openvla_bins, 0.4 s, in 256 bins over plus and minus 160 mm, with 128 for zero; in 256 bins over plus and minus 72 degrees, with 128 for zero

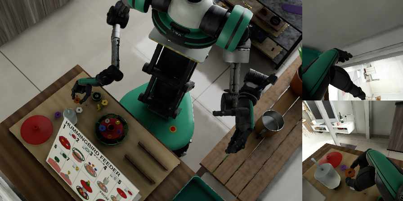R -341 -6 1646, -44 85 29, -85 -50 15, 14, tips 15 26 124, 15 66 125, 7 44 63, -10 41 57, -22 41 51. L 216 92 1048, -86 34 -38, -39 -92 6, 96, tips 15 12 123, 21 -106 124, 4 -106 125, -13 -107 122, -28 -104 102. Base. Camera 1628, 10 -44 -89

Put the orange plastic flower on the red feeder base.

191 160 118 130 122 116 0 128 128 128 128 128 128 128 129 128 127 129 127 128 128 128 128 128 128 128 128 128 255 128 128 128 128 128 128 128 128 128 128 128 128 128 128 128 128 128 128
